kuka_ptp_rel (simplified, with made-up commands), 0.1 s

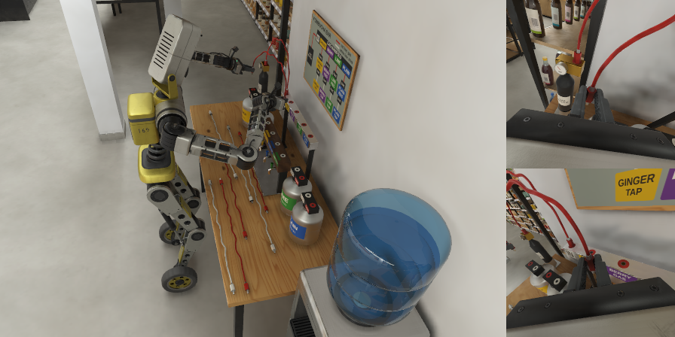R joints 75 22 -67 96 40 -48 38, 590 56 375, 71 60 -35, 64 -76 0, 16. L joints 46 93 -53 110 32 -29 64, 528 481 325, 92 14 -37, 14 -99 -1, 16. Torso joints 436. Base. Camera 65 -1419 1321, 19 72 -67, 97 -22 4

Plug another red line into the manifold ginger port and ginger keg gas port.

R: PTP_REL {A1 1.37, A2 -3.55, A3 -0.70, A4 -4.46, A5 -2.58, A6 -0.07, A7 1.91}
R: GRIP(0.4)
L: PTP_REL {A1 -0.57, A2 -1.63, A3 -0.76, A4 2.51, A5 -5.76, A6 -5.03, A7 5.67}
L: GRIP(0.0)
